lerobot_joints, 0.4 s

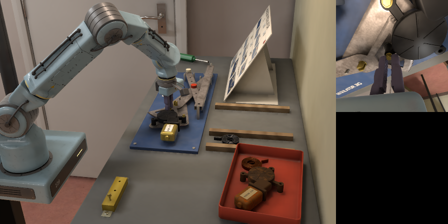R joints -9 45 44 100 -56 60 -101, 473 323 55, 0 0 -100, -41 -91 0, 8. Torso joints 572. Base. Camera 768 -1007 727, -19 87 -46, 98 20 -4
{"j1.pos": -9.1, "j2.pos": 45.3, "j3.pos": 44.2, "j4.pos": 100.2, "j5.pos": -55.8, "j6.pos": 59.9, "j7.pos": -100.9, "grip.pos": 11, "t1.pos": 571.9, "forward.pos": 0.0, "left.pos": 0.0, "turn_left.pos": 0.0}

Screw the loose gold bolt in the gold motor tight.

{"j1.pos": -13.0, "j2.pos": 43.5, "j3.pos": 38.3, "j4.pos": 99.6, "j5.pos": -49.9, "j6.pos": 57.6, "j7.pos": -66.7, "grip.pos": 0, "t1.pos": 572.0, "forward.pos": 0.0, "left.pos": 0.0, "turn_left.pos": 0.0}
